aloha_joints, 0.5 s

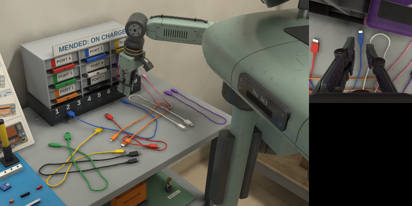R joints 33 101 -86 95 97 -84 28, 769 169 68, 14 10 -98, 58 -82 -1, 21. Torso joints 617. Base. Camera -392 490 737, 80 -29 -52, -33 -94 2
[0.571, 1.765, -1.509, 1.662, 1.694, -1.457, 0.490, 0.18, 0.617, 0.000, 0.000, 0.000]

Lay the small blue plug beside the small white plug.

[0.571, 1.725, -1.537, 1.673, 1.654, -1.431, 0.471, 0.15, 0.617, 0.000, 0.000, 0.000]
